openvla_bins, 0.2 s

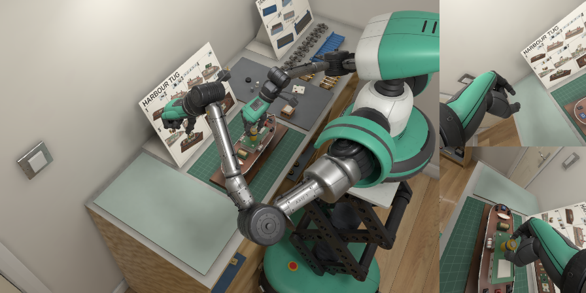R 124 -54 1374, 1 63 78, -83 44 -35, 15, tips 15 25 124, 15 66 125, 7 45 63, -10 43 56, -22 42 51. L -105 -53 1067, 1 63 77, 84 41 -35, 9, tips 15 -30 124, 15 -64 125, 6 -43 74, -10 -40 66, -22 -39 59. Base. Camera 1155, 0 -64 -77

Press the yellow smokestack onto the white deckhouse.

128 122 120 128 128 128 71 128 121 128 128 138 128 128 127 131 128 127 131 128 127 130 128 128 128 128 128 128 25 128 128 128 128 128 128 128 128 128 128 128 128 128 128 128 128 128 128
